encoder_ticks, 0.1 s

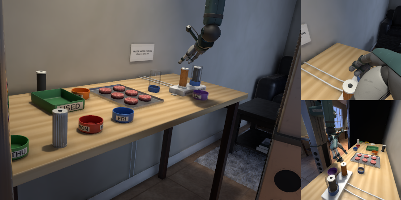R joints 54 78 105 -55 54, 407 -409 173, 64 -4 -77, -7 -100 0, 78, tips 15 0 125, 22 94 125, 4 93 125. Torso joints 965. Camera -28 836 361, 41 -86 -30, -88 -46 11
2658,2939,3244,1417,2663,78,15,0,125,22,94,125,4,93,125,965

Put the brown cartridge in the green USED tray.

2707,2964,3239,1398,2664,78,15,-1,124,22,95,125,4,94,125,965
